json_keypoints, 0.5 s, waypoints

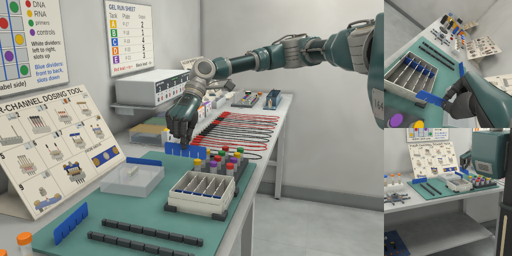R 501 -278 131, 8 6 -100, 44 90 9, 0, tips 15 41 124, 17 53 126, 7 45 63, -10 42 56, -22 42 51. Camera 420 603 439, 6 -96 -28, -100 -6 -2
{"arm": {"points": [491.0, -284.9, 250.6, 496.1, -286.8, 130.3, 504.9, -268.9, 132.0], "thumb": [15.4, 40.8, 124.1], "index": [17.4, 52.6, 125.7], "middle": [6.5, 44.9, 62.8], "ring": [-10.4, 41.9, 56.4], "little": [-21.9, 41.7, 51.1]}}

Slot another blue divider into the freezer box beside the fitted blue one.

{"arm": {"points": [438.3, -171.3, 231.8, 445.9, -172.3, 111.7, 454.7, -153.9, 113.8], "thumb": [17.7, 51.6, 120.1], "index": [18.8, 41.3, 121.0], "middle": [6.5, 45.0, 62.7], "ring": [-10.6, 42.2, 56.2], "little": [-21.5, 41.7, 50.9]}}
